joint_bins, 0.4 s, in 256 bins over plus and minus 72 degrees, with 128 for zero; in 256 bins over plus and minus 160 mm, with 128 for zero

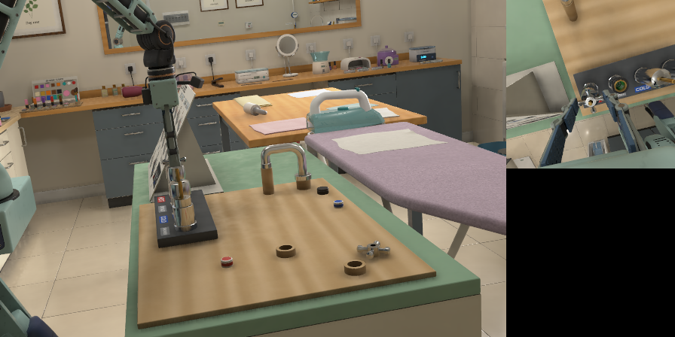R joints -22 23 14 108 -7 49 42, 412 255 138, 1 0 -100, -3 -100 0, 57. Torso joints 377. Base. Camera 365 -1171 436, 16 96 -24, 98 -19 -10

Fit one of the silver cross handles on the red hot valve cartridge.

128 128 128 128 128 128 128 129 128 128 128 128
